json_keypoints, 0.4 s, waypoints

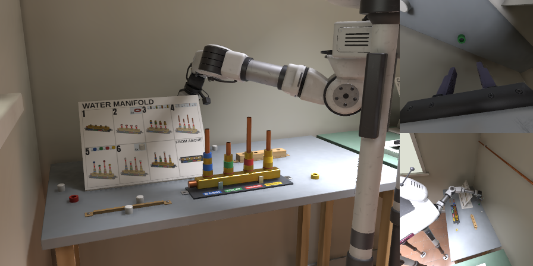R 943 -105 972, 44 9 -90, -22 97 -1, 45. Base. Camera -143 991 1292, 65 -72 -24, -75 -66 -2
{"arm": {"points": [890.5, -115.5, 1079.1, 950.0, -136.0, 971.9, 935.6, -73.0, 971.3]}, "base": [0.0, 0.0, 0.000]}

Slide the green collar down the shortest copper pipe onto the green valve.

{"arm": {"points": [906.2, -145.0, 975.1, 978.4, -138.9, 874.1, 944.2, -84.1, 873.7]}, "base": [-0.2, 0.0, 0.000]}
